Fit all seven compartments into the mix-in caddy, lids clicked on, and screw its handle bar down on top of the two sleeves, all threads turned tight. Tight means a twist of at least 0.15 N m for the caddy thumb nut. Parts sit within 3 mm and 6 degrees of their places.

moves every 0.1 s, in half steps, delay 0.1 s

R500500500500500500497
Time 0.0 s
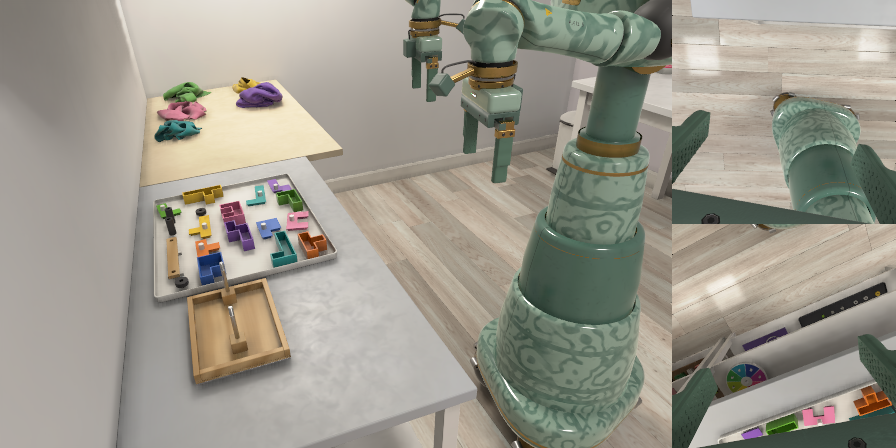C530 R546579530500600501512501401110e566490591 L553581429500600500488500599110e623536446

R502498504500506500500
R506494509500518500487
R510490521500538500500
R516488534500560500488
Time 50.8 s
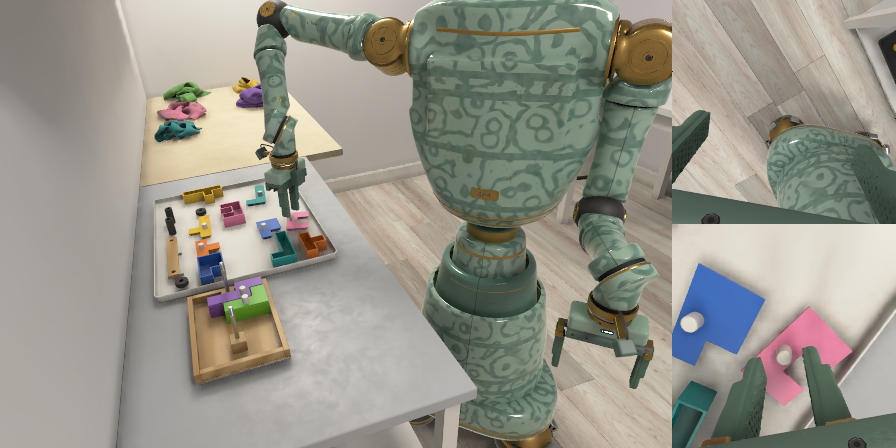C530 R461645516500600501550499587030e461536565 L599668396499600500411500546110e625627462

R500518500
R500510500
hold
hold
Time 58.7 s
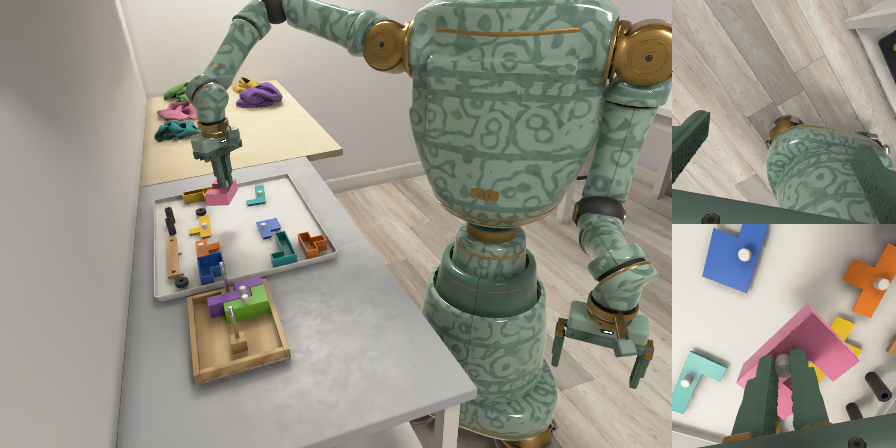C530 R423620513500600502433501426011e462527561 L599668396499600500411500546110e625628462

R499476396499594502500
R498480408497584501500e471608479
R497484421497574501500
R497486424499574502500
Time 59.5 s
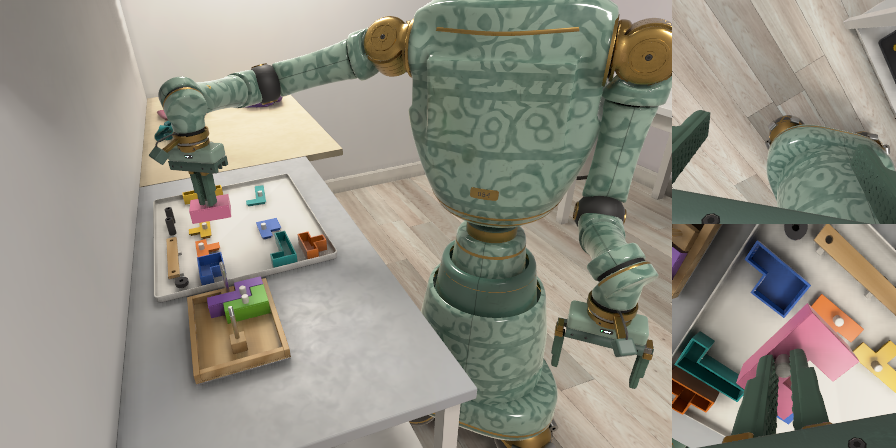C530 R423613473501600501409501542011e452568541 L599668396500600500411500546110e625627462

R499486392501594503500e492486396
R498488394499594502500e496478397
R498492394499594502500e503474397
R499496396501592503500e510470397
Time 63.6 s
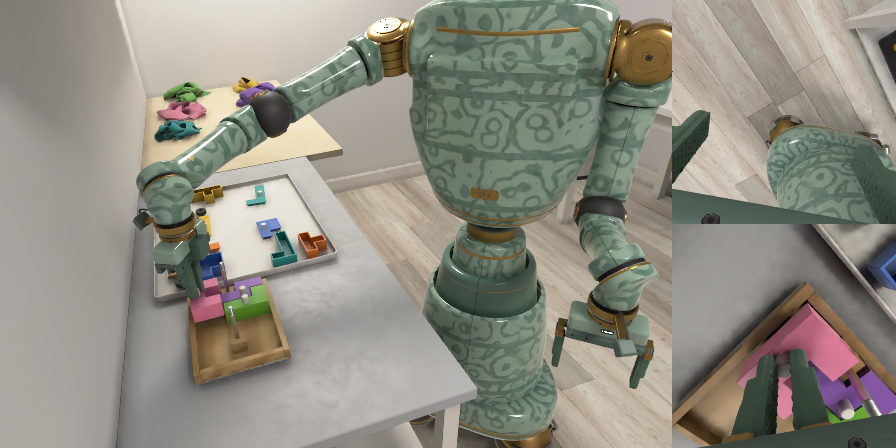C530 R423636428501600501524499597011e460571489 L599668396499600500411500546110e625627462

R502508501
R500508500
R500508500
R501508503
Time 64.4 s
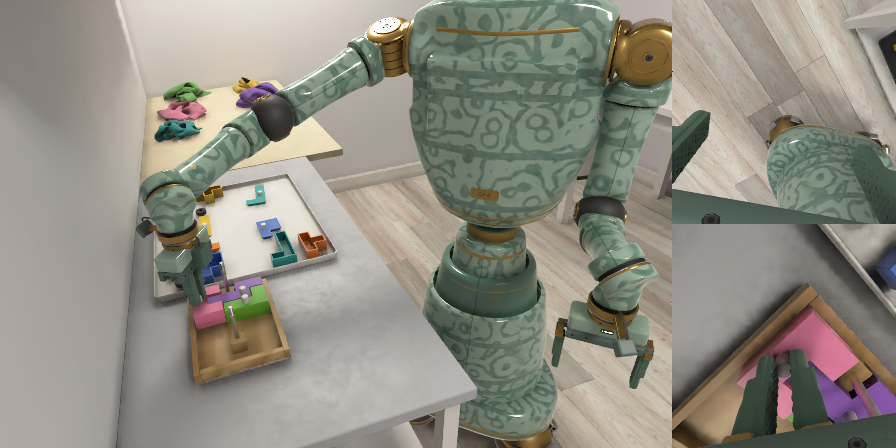C530 R423640428501600501524499597011e462573488 L599668396499600500411500546110e625627462

R502506501
hold
hold
hold
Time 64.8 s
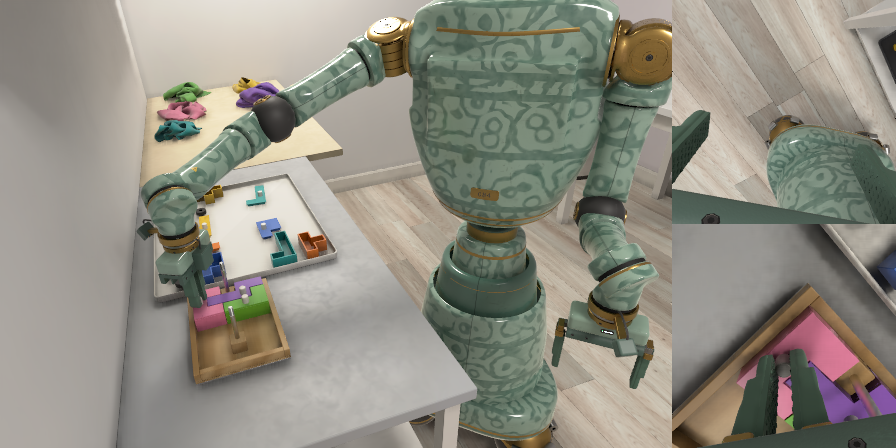C530 R423641428501600501524499597011e462574487 L599668396499600500411499546110e625627462

R500500500500500500510
R500500500500500500509
hold
hold
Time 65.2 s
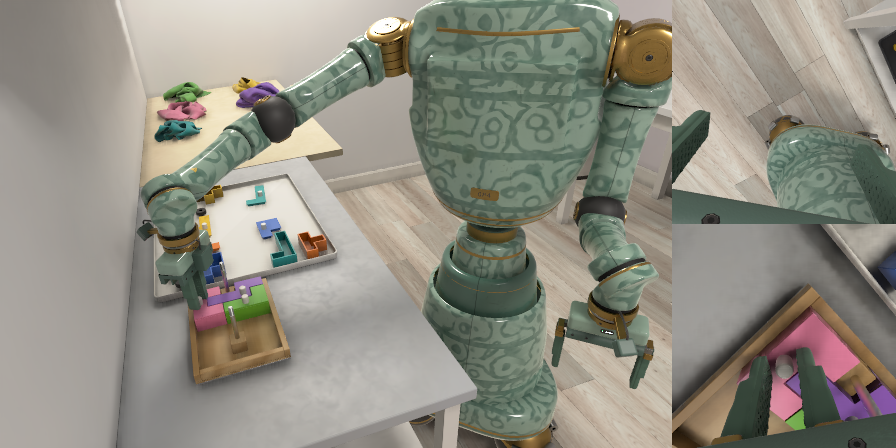C530 R423642428501600501524499597020e462574487 L599668396499600500411500546110e625627462

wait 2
R501476503
R499456504
R495454518500496500500
R491464535500492500505
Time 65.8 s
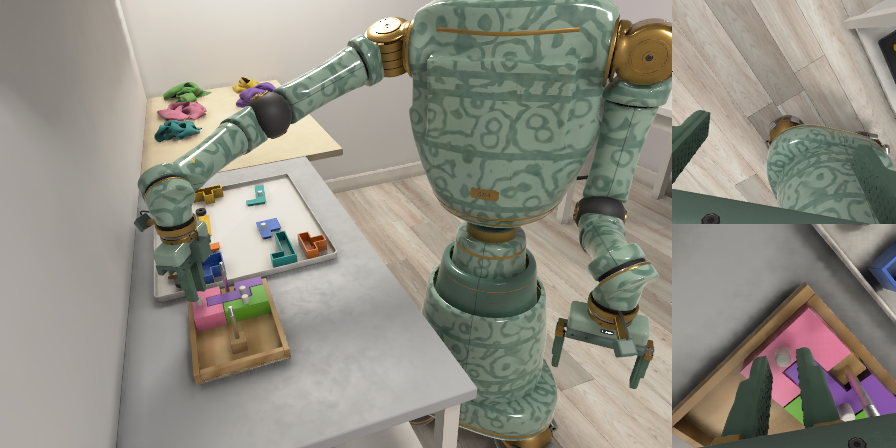C530 R423636429500600501523499597020e460572489 L599668396499600500411499546110e625627462

R485480562500488500500
R481494583500482500504
R477504600498478499500
R476510606498478499500
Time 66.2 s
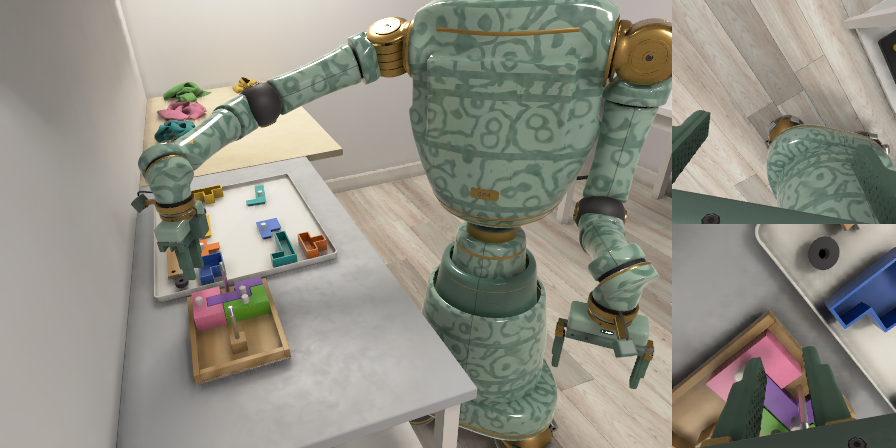C530 R420633443500600501513499599029e454570503 L599668396499600500411499546110e625627462

R476514606500478500500
R476516606500476500500
R475518608500476500500
R476518606500478500500
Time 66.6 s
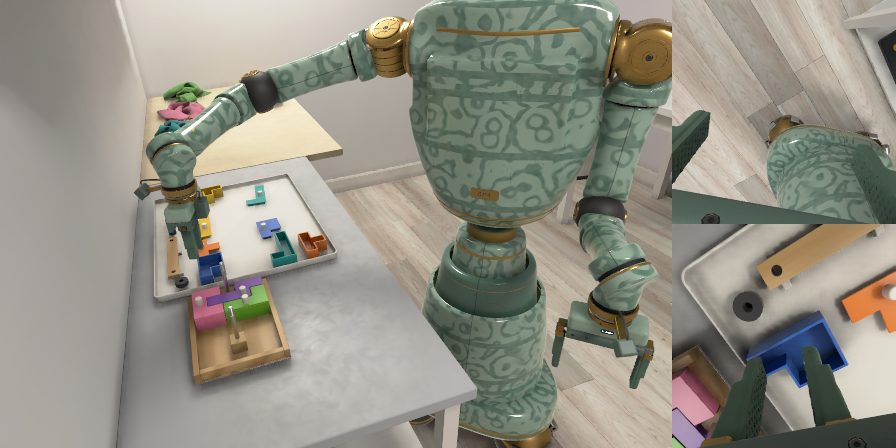C530 R414636466500600500496500600029e451569524 L599668396499600500411499546110e625627462

R478516598500480500500
R481514588500482500500
R484512564500486500500
R491510539500492500500
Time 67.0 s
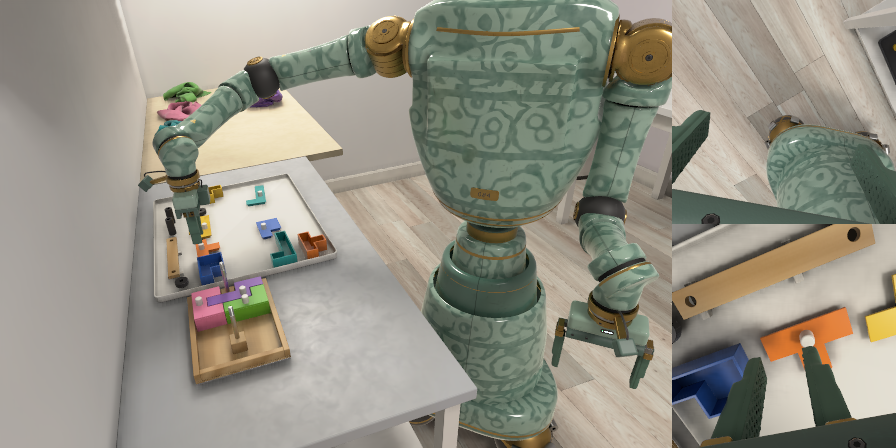C530 R410640485500600500481500598029e451565540 L599668396499600500411499546110e625627462

R495504518
hold
hold
hold
R503504499
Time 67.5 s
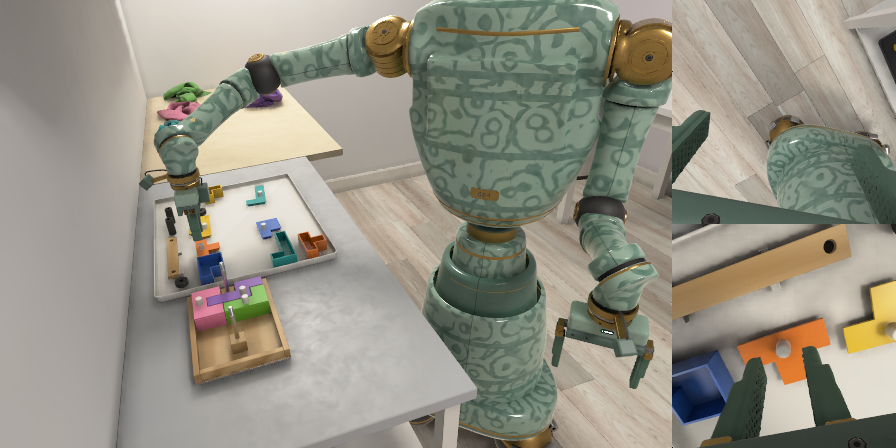C530 R409641489500600500479500598029e452563543 L599668396499600500411500546110e625627462

R503508499503498499500
R502516501
R502524501
R502528501
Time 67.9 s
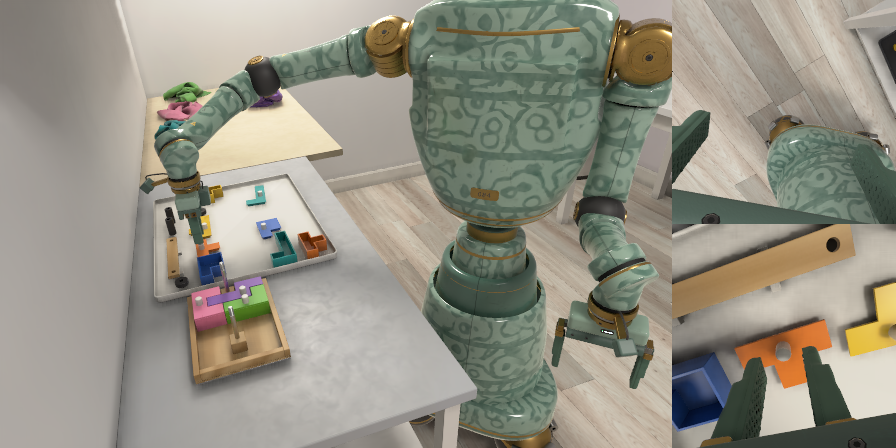C530 R409643489500600501478499598029e452564542 L599668396499600500411500546110e625627462

R502526501
R500520500
R501512498
hold
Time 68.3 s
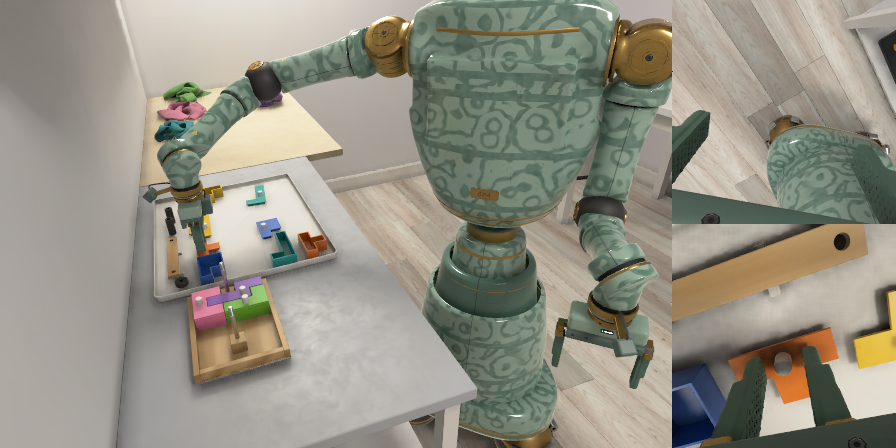C530 R409648489500600501478499598029e452567540 L599668396499600500411500546110e625627462

hold
hold
R499498502500500500471
hold
hold
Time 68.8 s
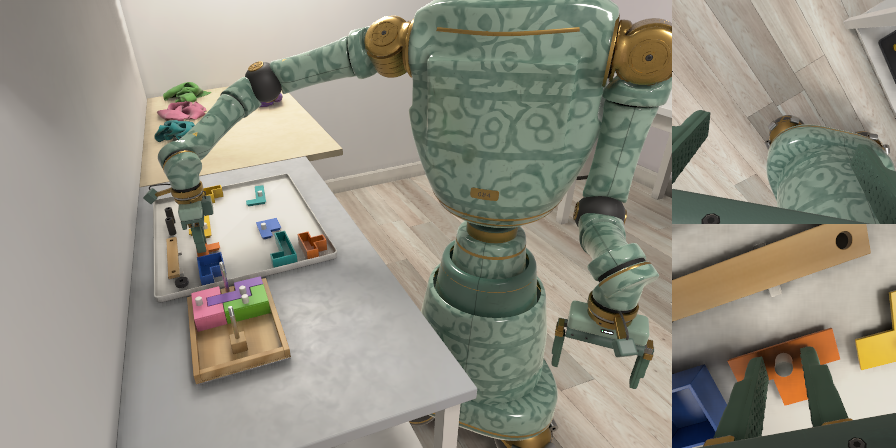C530 R409649489500600501478499598012e452567540 L599668396499600500411500546110e625627462

hold
hold
R502500501
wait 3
R500466500
R503434499
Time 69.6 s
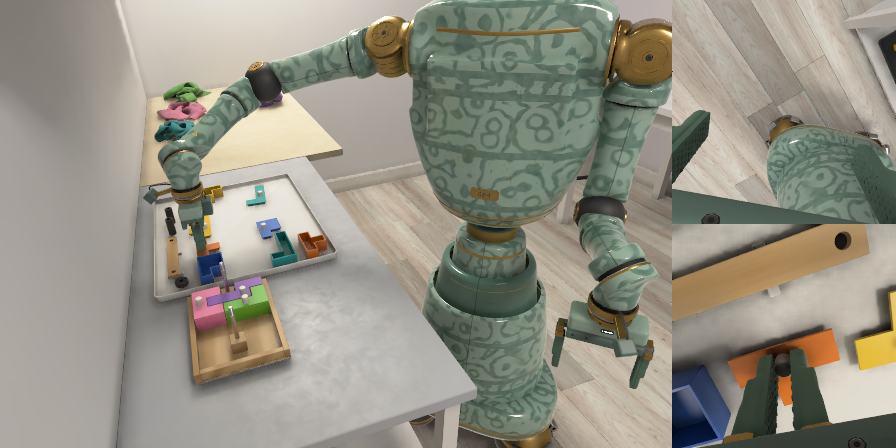C530 R409649489500600501478499598011e452567540 L599668396499600500411500546110e625627462

R514424500
R532434499
R558450495
R586468492
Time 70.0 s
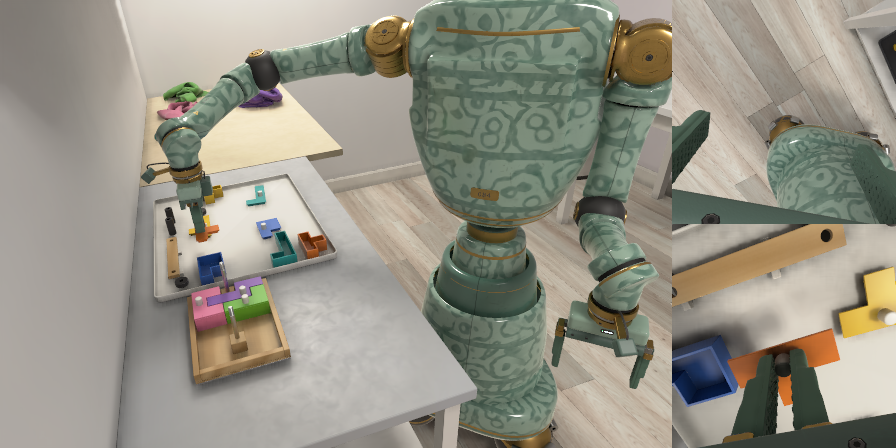C530 R412635489499600501478499598011e452560545 L599668396499600500411500546110e625627462

R608484492
R618494492
R621502491
R623506492
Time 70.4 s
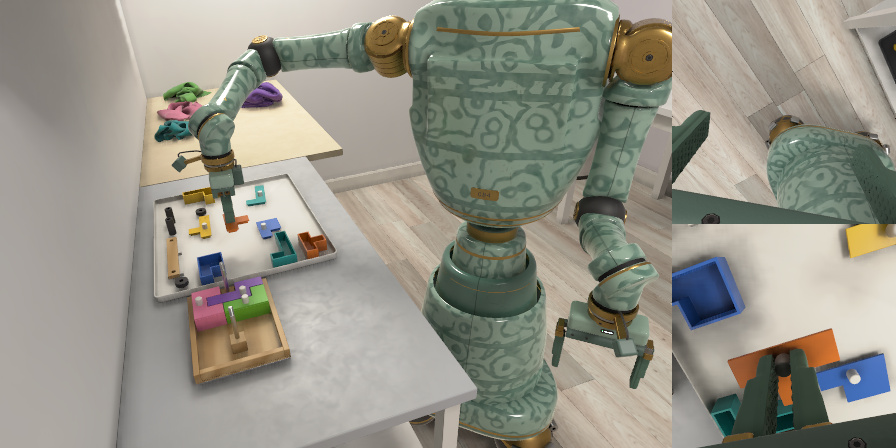C530 R433630487499600501478499598011e454554552 L599668396499600500411500546110e625627462

R623508492
R621508491
R614510491
R601510492
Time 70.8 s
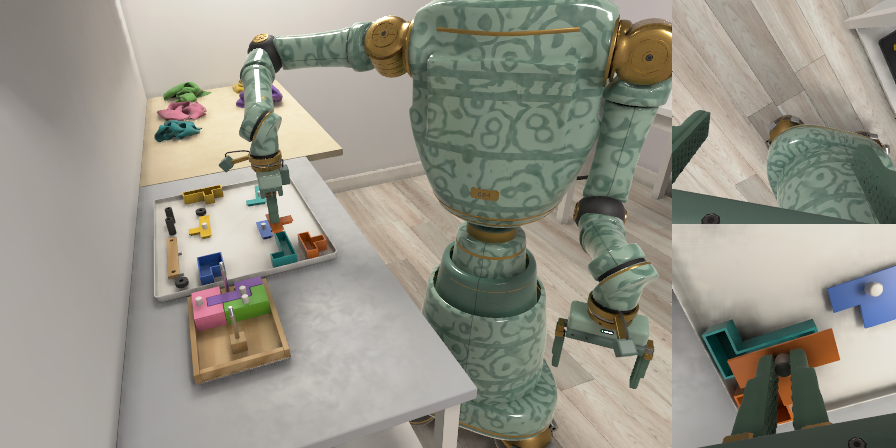C530 R458632485499600501478499598011e454554553 L599668396499600500411500546110e625627462

R574506493
R545504496
R523504498
hold
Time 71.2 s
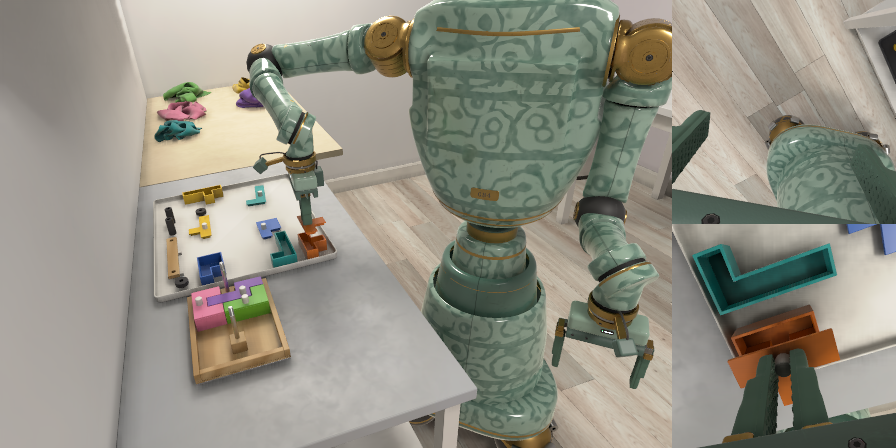C530 R475633484500600501478499598011e453559550 L599668396499600500411500546110e625627462

hold
hold
R497506501
R495514497
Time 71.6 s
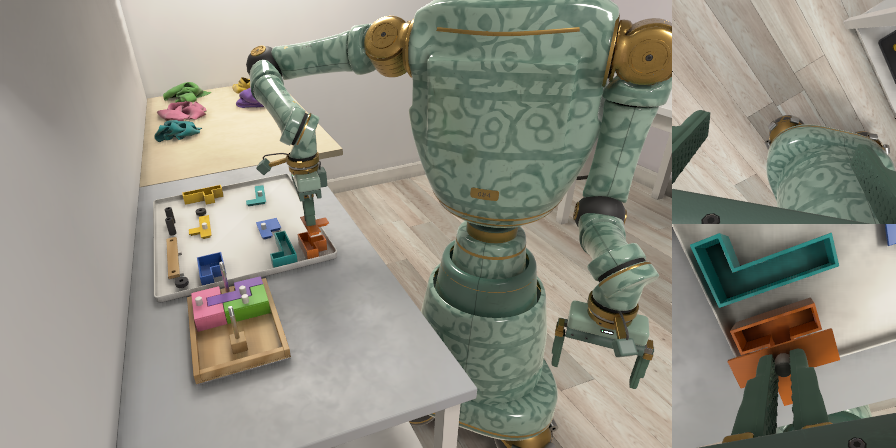C530 R475634484500600501478499598011e453560549 L599668396499600500411499546110e625627462

R492522495
R491526492
R492524495
R493520496
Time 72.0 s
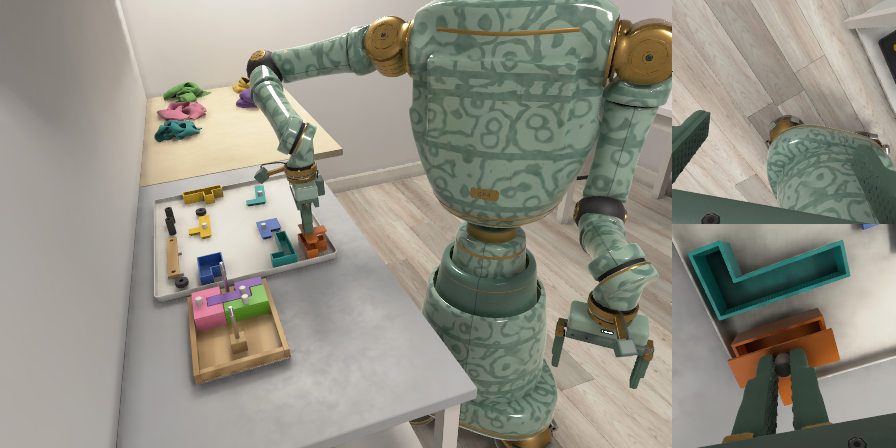C530 R474639482500600501478499598011e453562548 L599668396499600500411500546110e625627462

R497512498
R498506499
R500506500
R500506500
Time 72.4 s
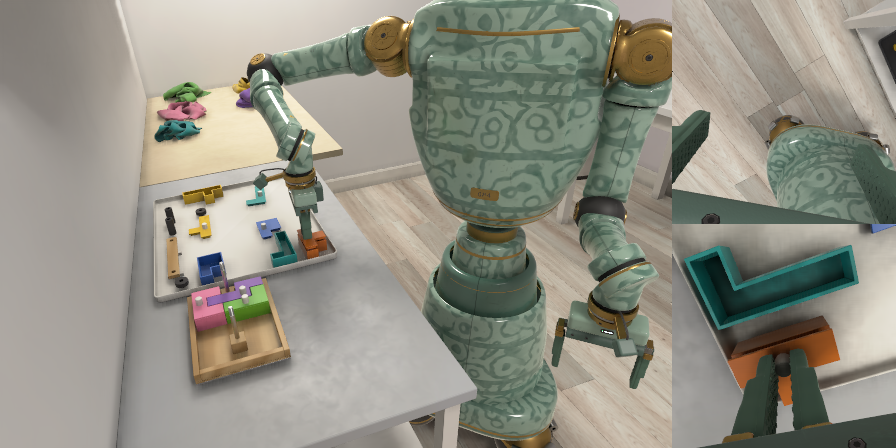C530 R473641482500600501478499598011e453564547 L599668396499600500411500546110e625627462

hold
R502500501
hold
hold
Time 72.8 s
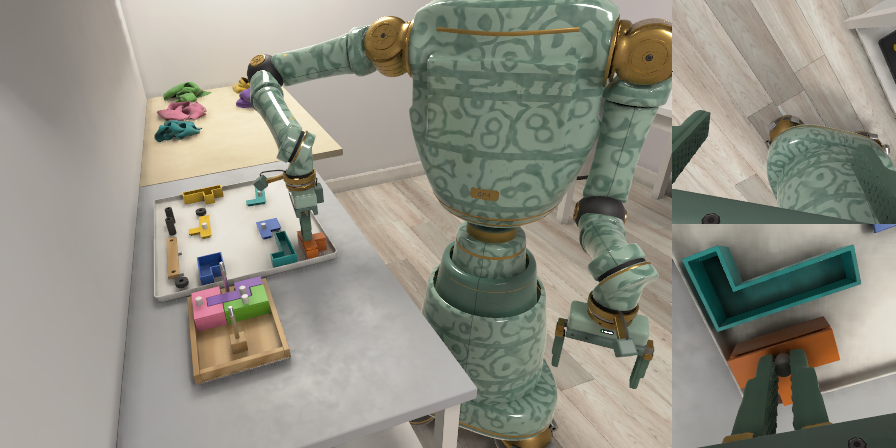C530 R473642482500600501478499598011e453564547 L599668396499600500411500546110e625627462

R500504500
R500506500
R502508501
R502508501
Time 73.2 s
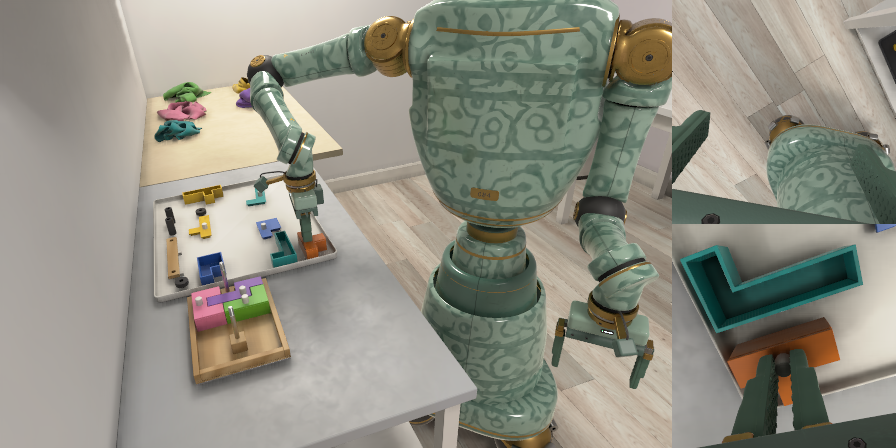C530 R473643482500600501478499598011e453565547 L599668396499600500411499546110e625627462

R502512501
R502514501
hold
hold
R502482501
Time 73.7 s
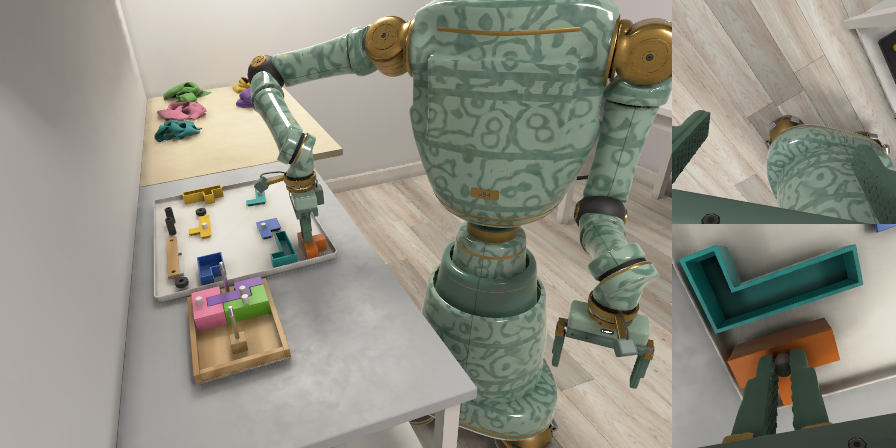C530 R473643482500600501478499598011e453565547 L599668396499600500411499546110e625627462

R502450501
R498418496500502500500
R495408489500506500500
R485418471500522500500
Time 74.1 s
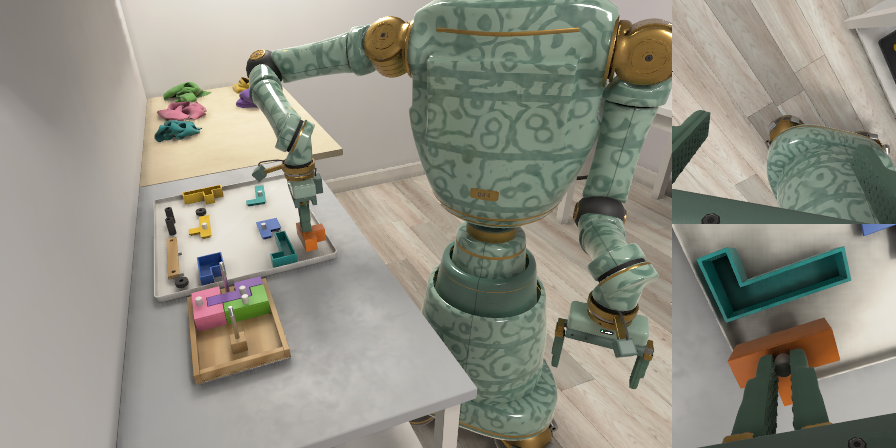C530 R473634482500600501479499598011e453561548 L599668396499600500411500546110e625628462

R475438447500538500500
R462454423500554500500
R452464406500566500500e488532416
R447472398500572500500
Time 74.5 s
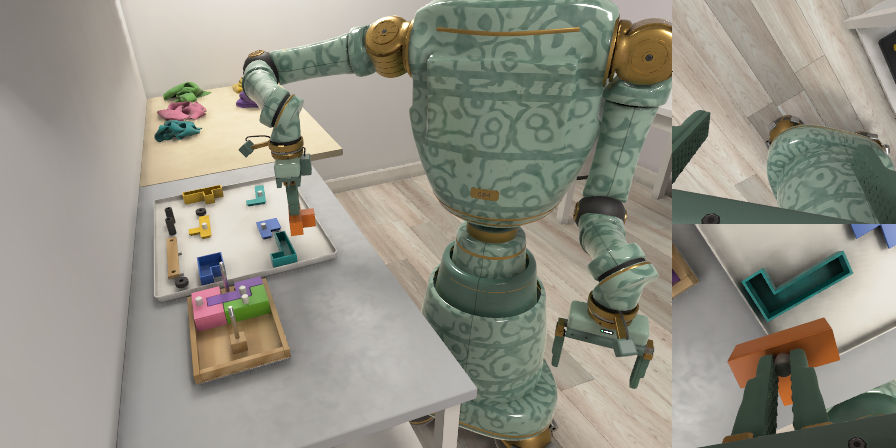C530 R468620471500600501504499600011e451563541 L599668396499600500411500546110e625627462

R448478397499574502500
R450482398499574502500
R449486399499574502500
R448488397499574502500
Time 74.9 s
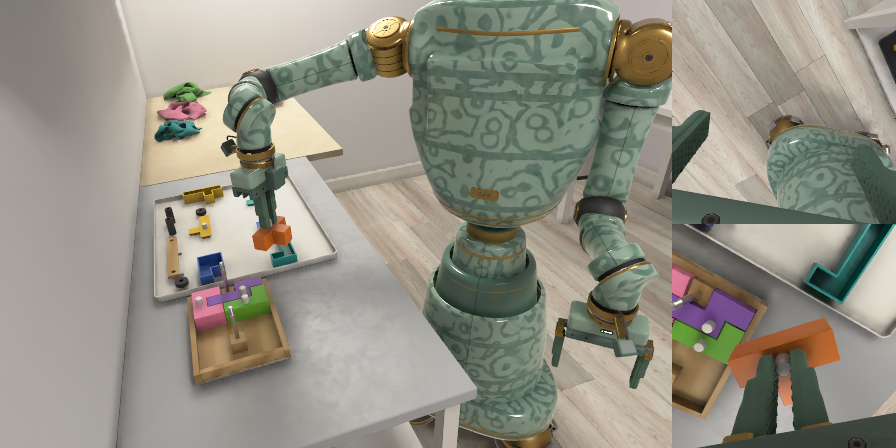C530 R457615450501600501555499584011e451568521 L599668396500600500411500546110e625627462

R450490398499574502500e517484401
R453490404499570502500e518466407
R455488415499562502500e524468416
R467492438498544503500e524482434
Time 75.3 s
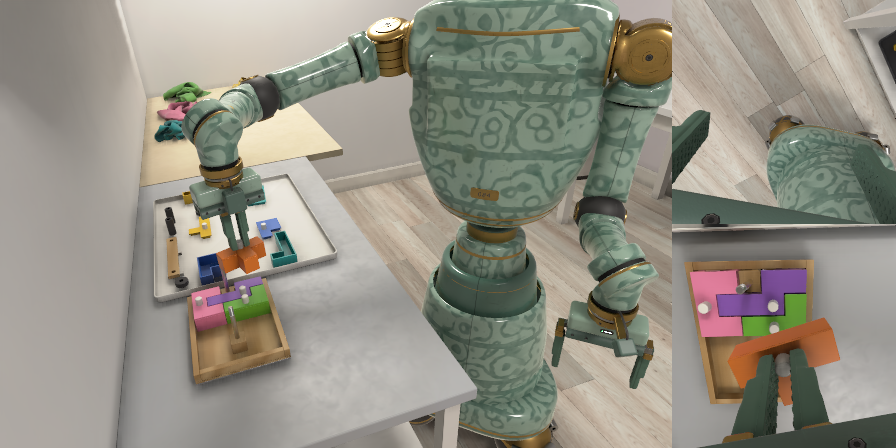C530 R446613428501600501590498544011e454565499 L599668396500600500411500546110e625627462

R479496462498528503500e516488461
R489498483e507492483
hold
R500498500
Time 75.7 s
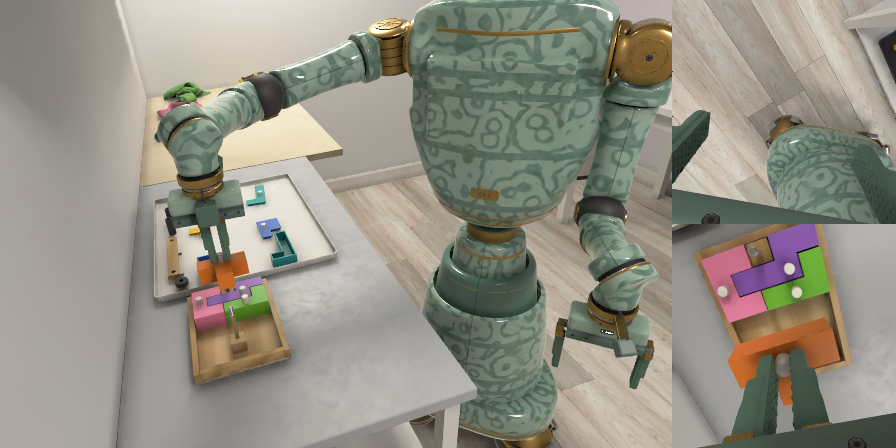C530 R441612419501600500598499522011e458562489 L599668396499600500411500546110e625627462

hold
R500500500
R500506500500502500500
R500516500
R500530500
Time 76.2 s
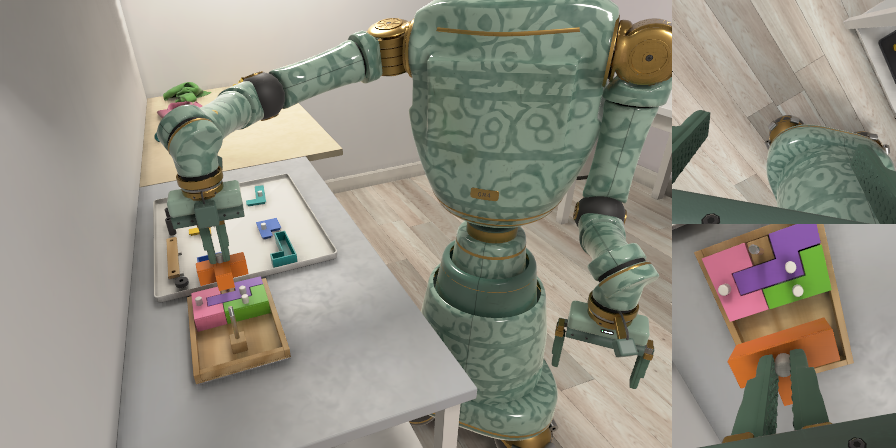C530 R441612419500600500598500522011e458562489 L599668396499600500411499546110e625628462

R500542500
R500554500
R500558500
R502556501500502500500
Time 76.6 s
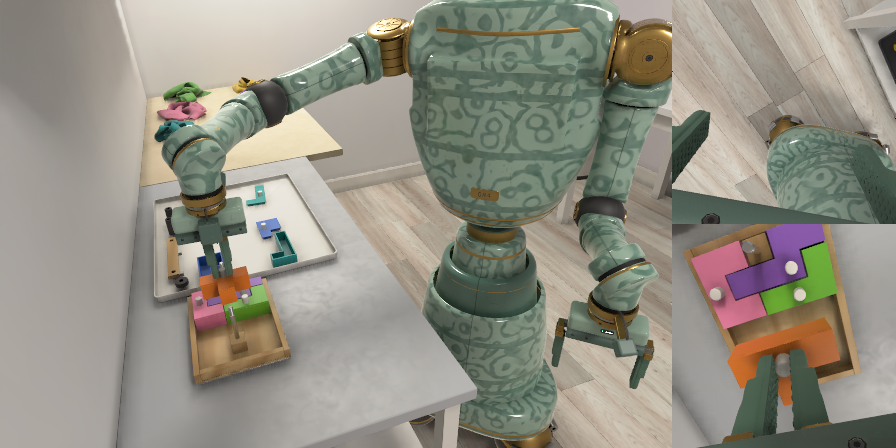C530 R441621419500600500598500521011e459567488 L599668396499600500411499546110e625628462

R502548501
R500534500
R499522502
hold
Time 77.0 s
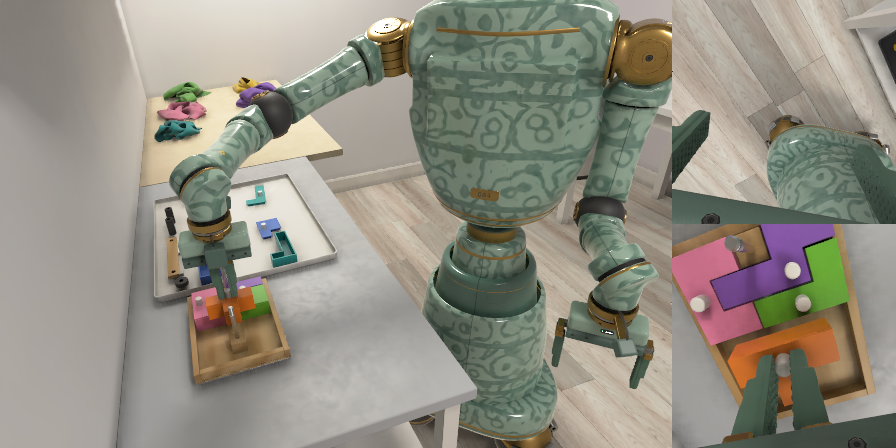C530 R441631419501600500598499521011e461572488 L599668396499600500411500546110e625628462

hold
hold
hold
R500500500
R500502500502500501500
